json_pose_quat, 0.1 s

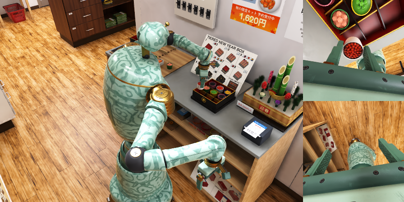R 165 -547 159, 1 0 -100, -94 -34 -1, 110. L 482 98 128, -1 0 -100, -42 -91 1, 46. Base. Camera -238 -1050 1112, 24 73 -65, 94 -34 -4
{"right": {"position": [0.165, -0.547, 0.159], "rotation": [0.003, -0.818, 0.575, -0.004], "gripper": 0.110}, "left": {"position": [0.482, 0.098, 0.128], "rotation": [0.003, 0.976, -0.216, -0.003], "gripper": 0.046}, "base": [0.000, 0.000, 0.000]}

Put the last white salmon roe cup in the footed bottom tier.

{"right": {"position": [0.165, -0.548, 0.158]}, "left": {"position": [0.483, 0.098, 0.114], "gripper": 0.041}}
